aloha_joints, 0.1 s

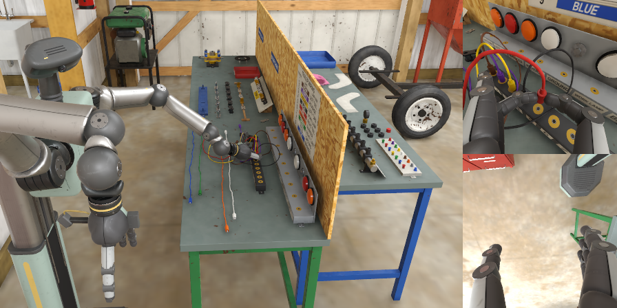R joints 7 143 -18 94 -77 52 -2, 341 -591 435, 0 0 -100, 0 100 0, 126, tips 0 -75 145, 23 74 147, 0 74 147, -23 74 147. L joints 77 48 -109 77 -16 -54 -139, 763 464 87, 75 49 -45, 57 -82 3, 7, tips 0 15 129, 23 -84 143, 0 -10 131, -23 -77 146. Torso joints 819. Base. Camera 537 -1236 1057, 5 87 -49, 100 -6 0
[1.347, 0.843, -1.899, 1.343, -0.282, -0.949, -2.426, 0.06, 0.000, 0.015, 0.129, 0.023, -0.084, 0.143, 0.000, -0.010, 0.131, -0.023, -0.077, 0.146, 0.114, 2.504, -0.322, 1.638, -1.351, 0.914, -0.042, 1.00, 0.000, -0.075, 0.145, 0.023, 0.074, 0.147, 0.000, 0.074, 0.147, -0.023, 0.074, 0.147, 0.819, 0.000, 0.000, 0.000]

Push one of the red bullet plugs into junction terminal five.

[1.337, 0.834, -1.910, 1.330, -0.265, -0.947, -2.425, 0.00, 0.000, 0.005, 0.123, 0.023, -0.089, 0.140, 0.000, 0.010, 0.116, -0.023, -0.077, 0.146, 0.113, 2.504, -0.322, 1.638, -1.351, 0.915, -0.042, 1.00, 0.000, -0.075, 0.145, 0.023, 0.074, 0.147, 0.000, 0.074, 0.147, -0.023, 0.074, 0.147, 0.819, 0.000, 0.000, 0.000]
